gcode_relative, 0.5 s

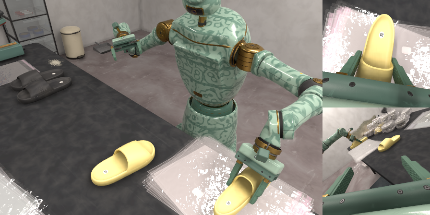R 473 -200 945, 51 84 -19, 82 -54 -19, 110. L 672 525 831, 54 -5 -84, -7 -100 1, 65. Camera 1128 658 1419, -58 -57 -59, -70 71 0

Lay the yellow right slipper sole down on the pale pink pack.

T2 G91 G1 X-0.2 Y6.9 Z-8.9 A-0.1 B0.1 C0.4 S56.2
